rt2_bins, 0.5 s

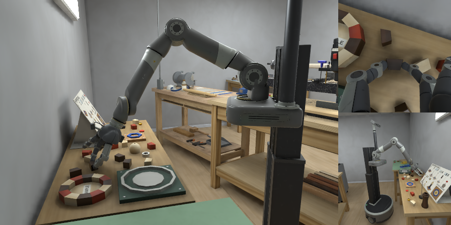R 718 260 913, 45 31 -84, 65 -76 6, 37, tips 0 -32 176, 30 125 157, 0 28 178, -30 124 157. Base. Camera 156 1220 1366, 22 -95 -22, -97 -22 -2

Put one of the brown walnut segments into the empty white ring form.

0 128 128 127 128 128 128 222 128 126 127 128 119 135 128 129 127 128 120 134 128 128 128
